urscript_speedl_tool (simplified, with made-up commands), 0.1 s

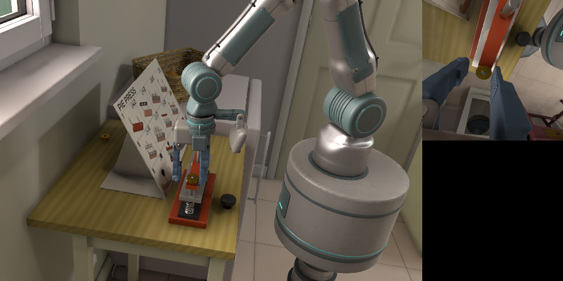R 36 567 853, 9 100 -1, 100 -9 -4, 46. Base. Camera 710, 5 47 88, 99 -11 0

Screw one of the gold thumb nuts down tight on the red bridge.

speedl(in_tool([0.003, -0.009, -0.005, -0.01, 0.08, -0.10]), a=5)
rq_move(201)
set_base([0.000, 0.000, 0.00])
